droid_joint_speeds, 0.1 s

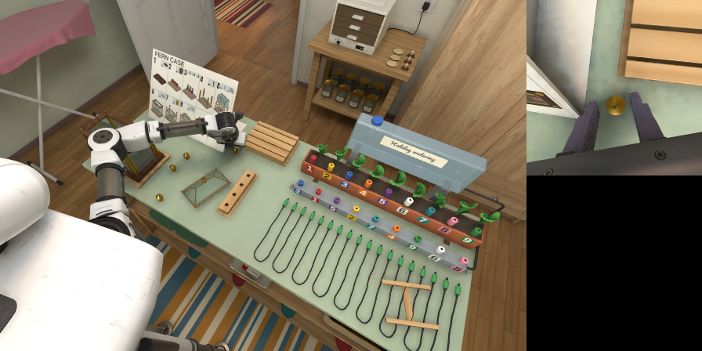R joints -43 92 94 101 -73 -77 113, 824 -56 41, 34 4 -94, 12 -99 0, 38. Torso joints 610. Base. Camera 155 -369 916, 54 15 -83, 29 -96 1

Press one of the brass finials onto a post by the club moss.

[0.03, -0.28, 0.15, -0.05, 0.31, 0.09, -0.04, 0.65, 0.100, 0.000, 0.000, 0.00]
